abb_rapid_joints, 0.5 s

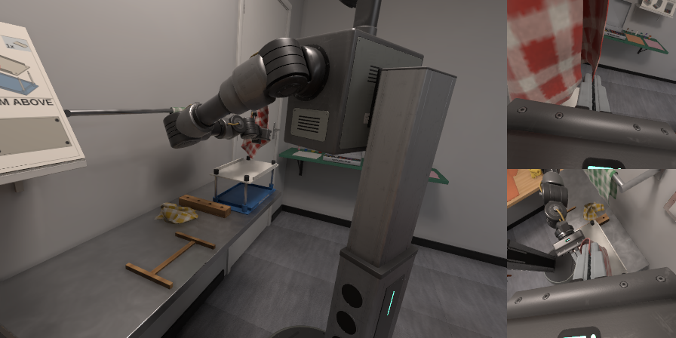R joints 122 24 -129 76 -16 61 -99, 614 -99 508, -14 70 -70, 98 19 0, 2. L joints 59 22 -82 105 -9 -25 66, 552 -103 305, 46 -85 -28, -88 -48 1, 2. Torso joints 867. Base. Camera -382 667 487, 76 -58 -28, -59 -81 7
T_ROB_R: MoveAbsJ [121.9,24.4,-128.8,75.7,-15.5,61.0,-98.9], vmax, fine, tool0;
T_ROB_R: g_MoveTo 2.0;
T_ROB_L: MoveAbsJ [59.4,22.2,-82.4,105.3,-8.6,-25.1,66.1], vmax, fine, tool0;
T_ROB_L: g_MoveTo 1.9;
Set_torso [867.2];
Set_base [0.0,0.0,0.0];

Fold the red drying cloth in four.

T_ROB_R: MoveAbsJ [124.0,27.9,-126.8,83.9,-18.8,49.1,-91.5], vmax, fine, tool0;
T_ROB_R: g_MoveTo 3.0;
T_ROB_L: MoveAbsJ [61.0,23.7,-82.4,108.3,-11.8,-27.6,68.3], vmax, fine, tool0;
T_ROB_L: g_MoveTo 2.9;
